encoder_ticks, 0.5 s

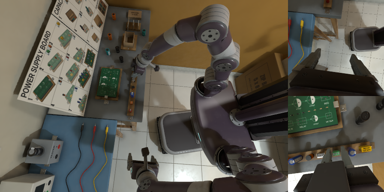R joints 24 18 14 113 14 17 -25, 449 -341 37, 32 -6 -95, -20 -98 0, 32. L joints 2 26 0 105 28 51 54, 468 124 92, 3 -36 -93, -96 24 -13, 94. Torso joints 583. Base. Camera 489 63 772, -10 -32 -94, -99 13 6
2316,2256,2206,3338,2206,2236,1766,32,2075,2349,2052,3240,2366,2625,2661,94,583,0,0,2048

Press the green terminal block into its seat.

2316,2258,2218,3340,2231,2216,1740,32,2075,2350,2052,3240,2365,2625,2661,94,583,0,0,2048
